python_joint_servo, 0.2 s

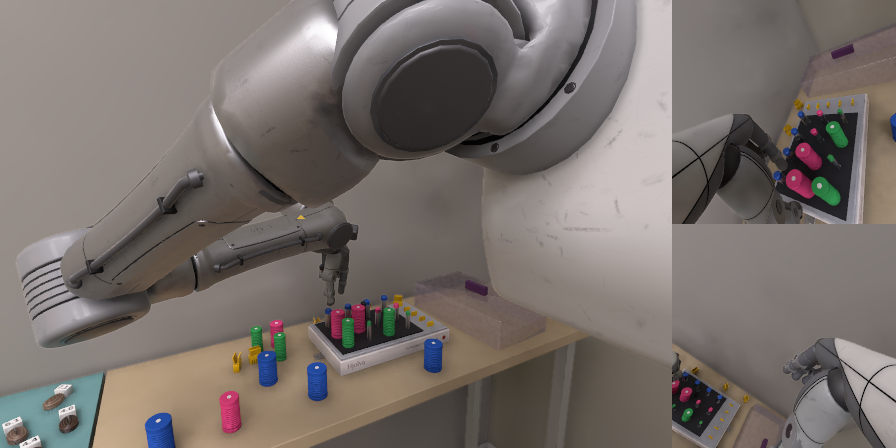R joints 90 72 -46 122 -95 99 -111, 485 -180 530, 0 0 -100, 100 0 0, 104, tips 9 -10 133, 25 112 135, 7 113 135, -11 113 131. L joints 42 45 -61 123 36 -64 37, 557 67 159, 1 0 -100, -71 70 -1, 25, tips 14 -22 134, 17 -79 135, 7 -47 80, -11 -43 71. Torso joints 827. Base. Camera -109 379 466, 88 -42 -21, -43 -90 -2
right.servo_j([1.579, 1.258, -0.807, 2.124, -1.658, 1.719, -1.939])
right.gripper.move(0.104)
right.move_thumb(0.009, -0.010, 0.133)
right.move_index(0.025, 0.112, 0.135)
right.move_middle(0.007, 0.113, 0.135)
right.move_ring(-0.011, 0.113, 0.131)
left.servo_j([0.738, 0.786, -1.069, 2.145, 0.633, -1.121, 0.652])
left.gripper.move(0.025)
left.move_thumb(0.014, -0.022, 0.134)
left.move_index(0.017, -0.079, 0.135)
left.move_middle(0.007, -0.047, 0.080)
left.move_ring(-0.011, -0.043, 0.071)
torso.move(0.827)
base.move(0.000, 0.000, 0.000)

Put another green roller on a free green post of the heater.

left.servo_j([0.723, 0.843, -1.051, 2.076, 0.699, -1.024, 0.564])
left.gripper.move(0.026)
left.move_middle(0.007, -0.048, 0.080)
left.move_ring(-0.011, -0.044, 0.070)
